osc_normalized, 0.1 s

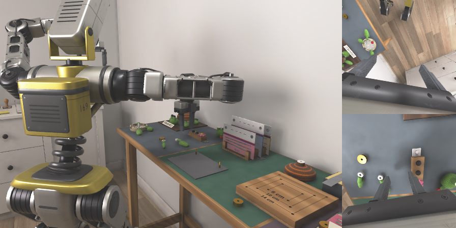R 341 -350 60, 0 0 -100, 74 -67 0, 46. L 389 108 317, 0 0 -100, 0 100 0, 110. Base. Camera -742 -464 383, 96 16 -23, 17 -99 0

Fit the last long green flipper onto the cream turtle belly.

[0.000, 0.000, 0.000, 0.000, 0.000, 0.000, 0.16, 0.000, 0.000, 0.000, 0.000, 0.000, 0.000, -1.00, -0.084, 0.000, 0.000]
